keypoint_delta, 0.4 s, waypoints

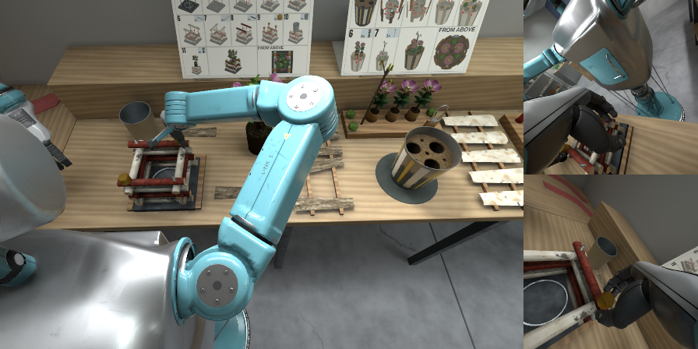R -243 623 494, 1 100 0, -54 1 84, 35, tips 15 22 124, 24 71 126, 6 71 126. L -510 553 379, -1 100 0, -75 -1 66, 36, tips 15 -22 124, 24 -72 126, 6 -72 125. Base. Camera 787, 0 86 51, 100 1 0

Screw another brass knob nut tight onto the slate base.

R502500501509501530485500475t500505500i499497500m500497500 L500501500499499500499499500t500501501i500500499m500500500 B500500500
